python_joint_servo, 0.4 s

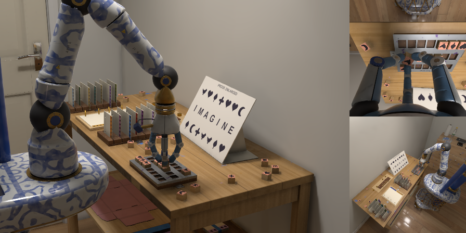R joints 0 12 -20 130 6 39 -84, 370 -107 76, -1 0 -100, 50 87 -1, 20, tips 0 -16 145, 17 9 146, -16 9 146. Torso joints 532. Base. Camera -287 -1390 679, 45 84 -31, 88 -47 0
arm.servo_j([0.003, 0.201, -0.351, 2.275, 0.098, 0.687, -1.470])
arm.gripper.move(0.020)
arm.move_thumb(0.000, -0.016, 0.145)
arm.move_index(0.017, 0.009, 0.146)
arm.move_middle(-0.016, 0.009, 0.146)
torso.move(0.532)
base.move(0.000, 0.000, 0.000)

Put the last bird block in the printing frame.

arm.servo_j([-0.045, 0.170, -0.222, 2.416, 0.071, 0.574, -1.740])
arm.gripper.move(0.005)
arm.move_thumb(0.000, -0.013, 0.144)
arm.move_index(0.006, 0.007, 0.141)
arm.move_middle(-0.005, 0.005, 0.141)
